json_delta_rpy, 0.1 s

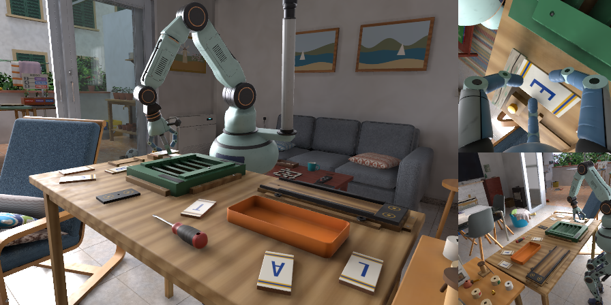R 225 -205 60, -39 10 -92, 89 -21 -40, 50, tips 0 -29 134, 32 15 138, -32 15 138. Base. Camera 1191 591 319, -87 -45 -21, -47 88 3

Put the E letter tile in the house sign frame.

{"arm": {"position": {"x": 0.0, "y": 0.0, "z": 0.8}, "grip": 0.25}}
